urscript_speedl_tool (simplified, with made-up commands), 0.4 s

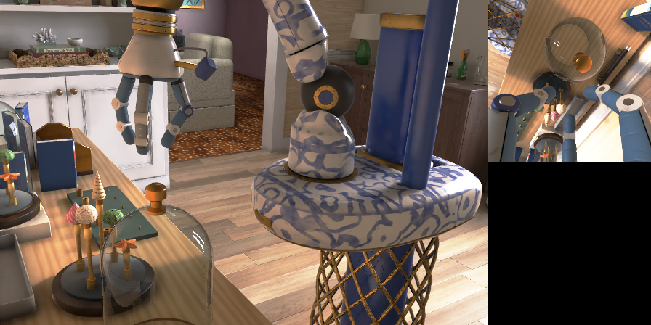R -134 202 673, -8 100 -5, -86 -10 -51, 43, tips 0 -30 146, 26 15 147, -26 15 147. Base. Camera 547, 1 33 94, 100 -4 0

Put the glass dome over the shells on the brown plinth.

speedl(in_tool([0.001, 0.000, 0.001, 0.00, 0.00, 0.00]), a=5)
rq_move(177)
set_thumb([0.000, 0.000, 0.000])
set_index([0.000, 0.000, 0.000])
set_middle([0.000, 0.000, 0.000])
set_base([0.025, 0.125, 0.000])
